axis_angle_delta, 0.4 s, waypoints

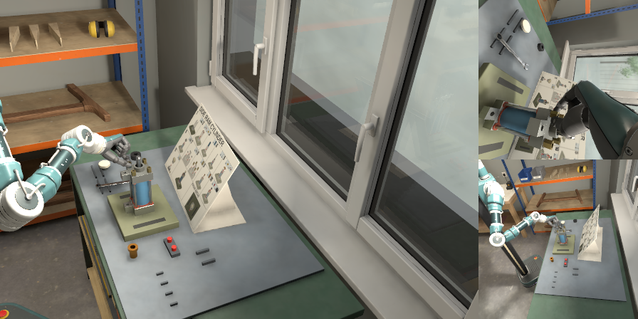R 382 -384 1000, 32 -60 -73, 88 47 1, 1, tips 13 35 124, 16 56 125, 7 45 62, -10 43 56, -22 42 51. Base. Camera -697 -1204 1920, 77 31 -56, 40 -91 6

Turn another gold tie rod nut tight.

position: 0.1 0.1 0.2; rotation: -0.06 -0.03 -1.00 8.9; gripper: 0.0; thumb: 0.9 4.1 -2.3; index: 0.9 -3.7 -2.4; middle: 0.0 0.0 0.0; ring: 0.0 0.0 0.0; little: 0.1 -0.1 0.1
base: 0.0 0.0 0.0
